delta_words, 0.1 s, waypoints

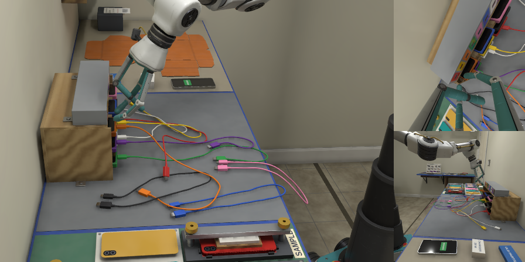R -167 565 1048, -50 87 -5, 86 50 6, 49, tips 0 53 155, 17 10 200, -17 10 200. Base. Camera 1596, 3 50 86, 100 -5 0

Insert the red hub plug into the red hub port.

R right 40 up 4 away 6 tipaway 0 close 1t500500500i500500500m500500500 B500499500
